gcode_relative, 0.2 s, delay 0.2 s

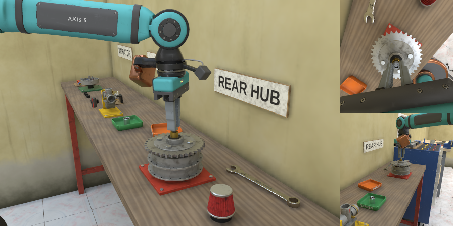R 612 -167 139, 1 0 -100, -62 -79 -1, 16. Camera 421 -840 385, 25 92 -30, 96 -27 -3

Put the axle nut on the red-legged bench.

G91 G1 X0.0 Y0.1 Z0.0 A0.0 B0.0 C0.0 S0.1
